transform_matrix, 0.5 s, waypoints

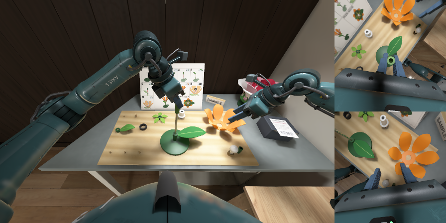R 451 -281 190, 31 35 -88, 77 -64 1, 55. L 438 -39 263, 19 -41 -89, -91 -41 0, 16. Base. Head 0 42. Camera 113 0 514, 74 0 -67, 0 -100 0
right matrix: 0.564 0.766 0.308 0.451 0.680 -0.643 0.354 -0.281 0.469 0.010 -0.883 0.190; gripper: 0.055
left matrix: 0.364 -0.912 0.190 0.438 -0.813 -0.411 -0.413 -0.039 0.455 -0.004 -0.891 0.263; gripper: 0.016
base: 0.000 0.000 0.000
head: 0.001 0.733

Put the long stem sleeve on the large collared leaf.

left matrix: 0.365 -0.912 0.189 0.437 -0.813 -0.411 -0.413 -0.039 0.454 -0.003 -0.891 0.169; gripper: 0.010
